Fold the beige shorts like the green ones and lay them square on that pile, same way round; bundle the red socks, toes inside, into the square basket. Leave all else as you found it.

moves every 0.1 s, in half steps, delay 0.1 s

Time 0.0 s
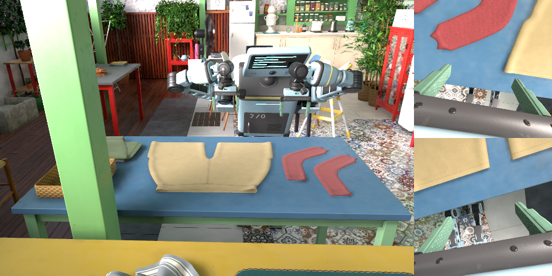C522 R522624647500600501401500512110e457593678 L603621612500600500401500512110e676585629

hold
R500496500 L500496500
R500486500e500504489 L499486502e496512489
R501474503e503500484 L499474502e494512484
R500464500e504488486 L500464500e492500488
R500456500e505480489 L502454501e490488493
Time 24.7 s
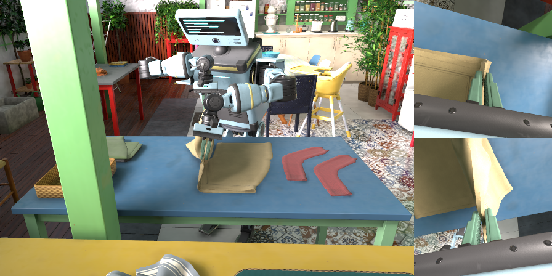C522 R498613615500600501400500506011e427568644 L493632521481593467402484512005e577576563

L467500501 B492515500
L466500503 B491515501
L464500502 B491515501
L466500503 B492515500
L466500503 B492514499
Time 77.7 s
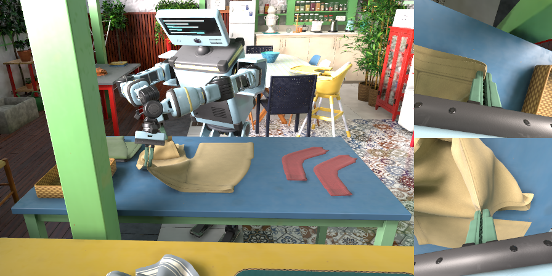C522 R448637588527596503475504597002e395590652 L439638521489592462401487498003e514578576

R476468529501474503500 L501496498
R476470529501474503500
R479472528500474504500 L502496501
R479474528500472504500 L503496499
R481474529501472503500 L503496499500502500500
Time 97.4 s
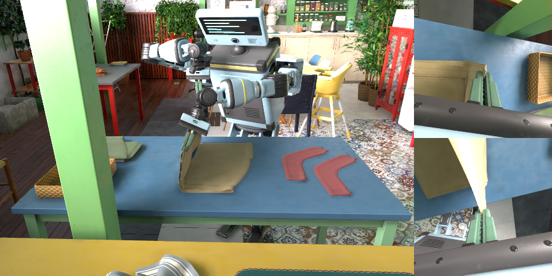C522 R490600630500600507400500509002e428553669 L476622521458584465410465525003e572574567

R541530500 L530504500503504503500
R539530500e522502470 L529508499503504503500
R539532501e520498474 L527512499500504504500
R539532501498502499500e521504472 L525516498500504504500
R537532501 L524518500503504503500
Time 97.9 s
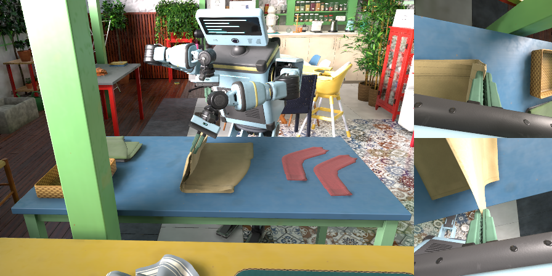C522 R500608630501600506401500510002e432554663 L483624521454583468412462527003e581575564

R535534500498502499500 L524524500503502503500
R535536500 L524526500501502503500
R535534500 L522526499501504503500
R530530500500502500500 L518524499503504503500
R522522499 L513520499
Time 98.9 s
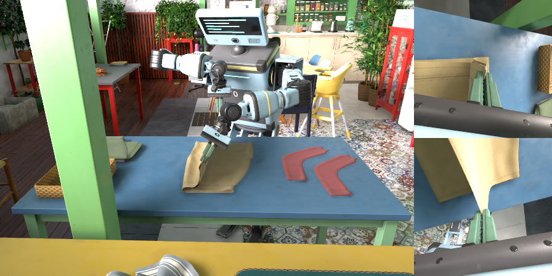C522 R514621630501600505401500513002e441558652 L492634520449581472415457530003e592580562

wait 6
R503502499 L502502501
R507508499 L504506500502500501500
R516516498497502501500 L512512498501502503500e510498498
R525524498 L516516498501502503500e516502498
R532530496 L520520498503502503500
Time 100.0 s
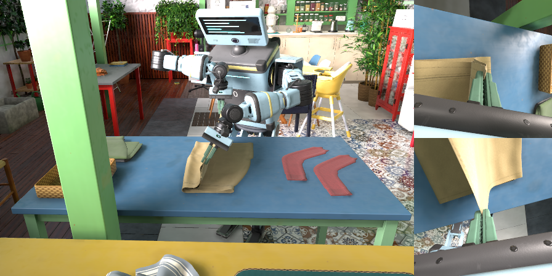C522 R516624630500600504401500514002e442559650 L493636520448581473415456530003e593580562

R535534495 L523522497502502505500
R535536494498502499500 L523524497502504505500
R535534494 L525524498503504503500
R535534495498502499500 L522524499503504503500
R535534494497502501500e535514476 L523522497
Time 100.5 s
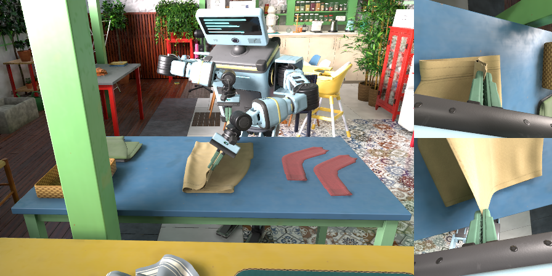C522 R525633628500600503401500515002e451564643 L500642520445580476418452531003e600584562

R535536494497502501500e536512477 L522522499502502505500
R535536494498502499500e536518478 L523522497502504505500
R535536494498502499500e537520479 L521524496502504505500
R534534493498502499500 L519522495502504505500
R535536494 L521522496502504505500
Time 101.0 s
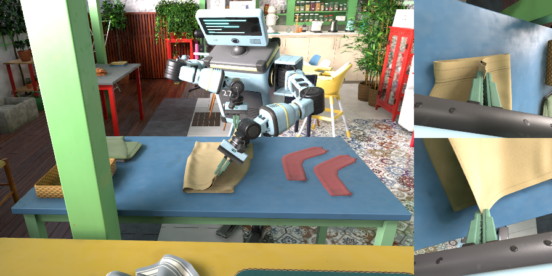C522 R535643626500600501401500516002e461568636 L506648519441578479421448533003e606589562

R534536493498502499500 L521522496502504505500
R534534491 L521520496
R534534491 L521520496503502503500
R536534492 L522516494502500505500
R537534490498496499500 L523516492502496505500
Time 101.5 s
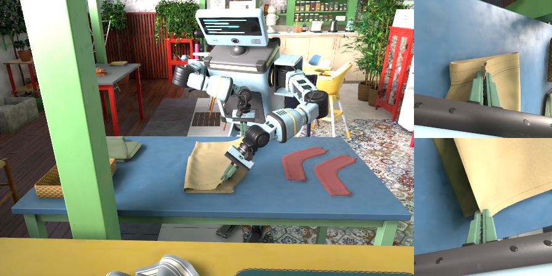C522 R544653624500600501402500518002e470575632 L511654517437576483424445534003e611593563

R533528490497494501500 L520510494501494503500
R528524490e527526494 L519508495501496503500
R520516494500496500500e514532497 L514506497501498503500
R512510497e504528500 L508504497501498503500
hold
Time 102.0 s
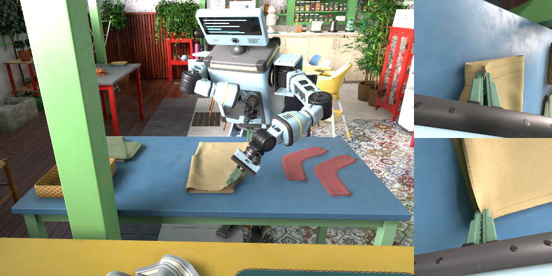C522 R552659622500600500401500514002e479582630 L516656516435574481424442530003e616595564

hold
hold
hold
R500500500500500500540 L503500499500500500540
R502500501500500500540 L504498500500500500540
R502500501500500500540e497510501 L504496500500498500538
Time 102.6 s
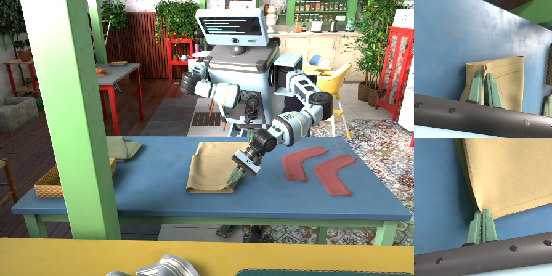C522 R552660622500600500401500514016e479584630 L517656516435574481425442530020e616595564

R502498501500500500532e495518502 L504496500
Re495520502 L504496500
R501498498 L504494500499500497500
R503492499 L518486499
R504482500 L531474498500500496500
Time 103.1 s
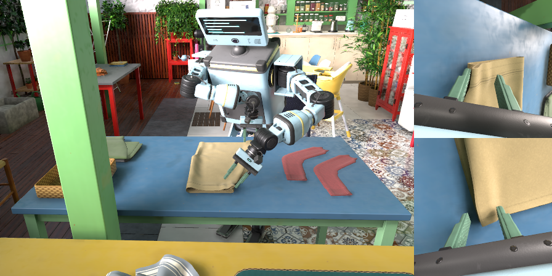C522 R553659622500600500401500514048e479587630 L519654516436574480424443530044e619593564

R504468502 L544462499500500491500
R497454501501498498500 L546452505501500487500
R486446498501496498500 L547448512504504480500
R471442496500494500500 L541446520506510476500e518456503
R459438495500494500500 L537446525507512475500e512456503
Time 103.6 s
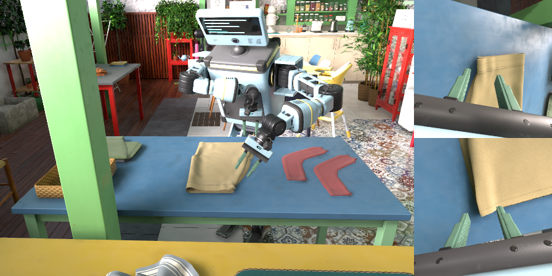C522 R550646621501600500401501511048e475581631 L531641518447583483417453531044e627584566

R447440492500494500500 L533448530509512475500e503462499
R442448492500494500500 L526458531508512477500
R442456492499492502500 L518464529505512478500
R443464491499488502500 L510468528503512482500
R443470491502486501500 L505474528501514487500
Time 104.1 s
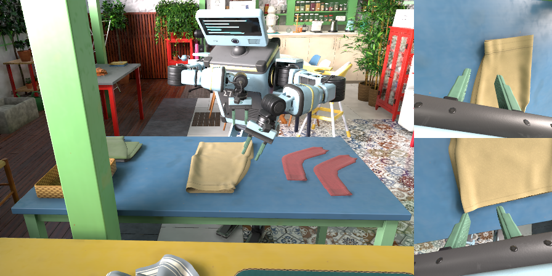C522 R535633619500600499400500503048e460574636 L538630526463593493413469539044e626576565

R440472487502486501500 L501476527500514491500
R438474488500486500500 L502478525500512491500
R436474487500486500500 L502478525500512489500
R431476488499486502500e452480536 L501478527500514489500
R428478486499486502500e453476538 L500480526500514491500
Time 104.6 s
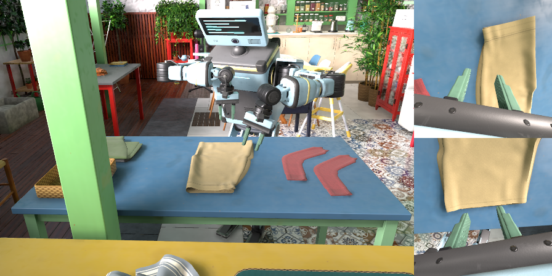C522 R520626616501600500400501491048e449572642 L538624533471596496416476549044e626573565

R426478485500486500500e454480541 L498482525500512491500
R424482484502486501500 L498486525500512489500
R421480481499486502500 L494482524500514491500
R418486482500486500500 L493492527500514489500
R417486481500486500500 L491488526500512491500
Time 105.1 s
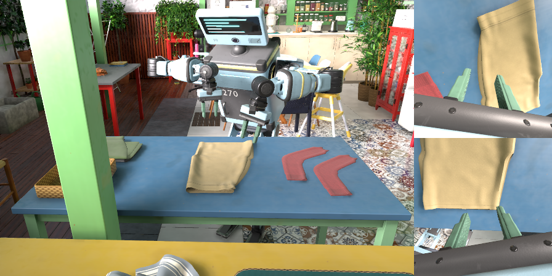C522 R499621612500600500403500477048e436568654 L538620540479598499421484559044e623569565

R415490480499486502500 L489490526500512491500
R417492481499488502500 L488494523500512491500
R427496483500490500500 L487496520499510493500
R440498487500492500500 L488498517501508494500
R460500491499494502500 L492500509500506496500
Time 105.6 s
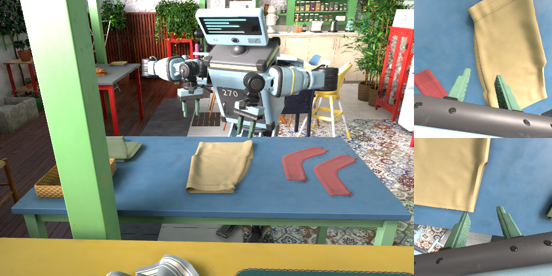C522 R477618608501600500406501466048e427570664 L534618546487599499427491567044e618567564

R476500494499496502500 L495500507
R488500497 L498500504
hold
hold
B500499501
B502496507
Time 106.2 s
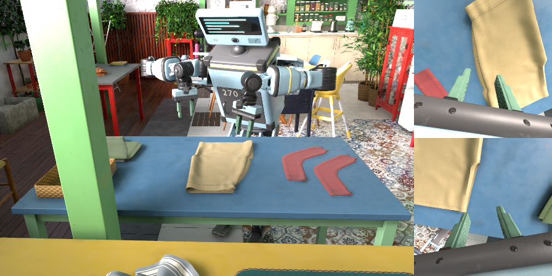C522 R472618607500600500407500464048e425570667 L533618547488599499428492569044e616567564

B506491518
B510484532
B514478544
B517473554
B519470560
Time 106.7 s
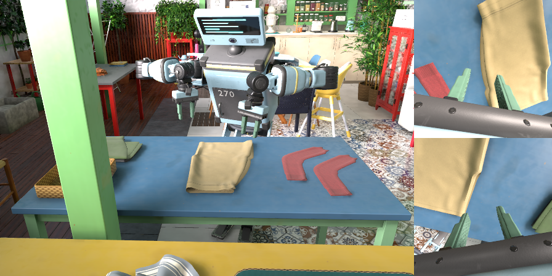C522 R473618596500600500412500452048e418570649 L542618545488599498419492559044e621567573

B520468565
B521467567
B521468566
B520470562
B517473555
